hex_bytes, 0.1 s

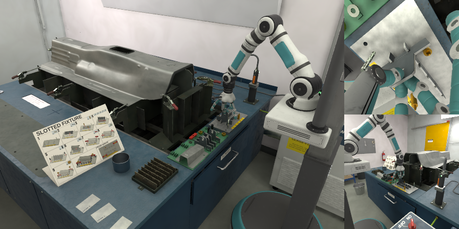R 360 882 1560, -1 100 1, 63 0 78, 2, tips 0 -8 146, 89 -29 145, 6 7 147, -6 8 146, -89 -29 145. Base. Camera 996, 0 50 87, 100 0 0

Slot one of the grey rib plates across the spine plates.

800800800800800800FFF7F37FF80D800800800800800800800800800800800800800800800
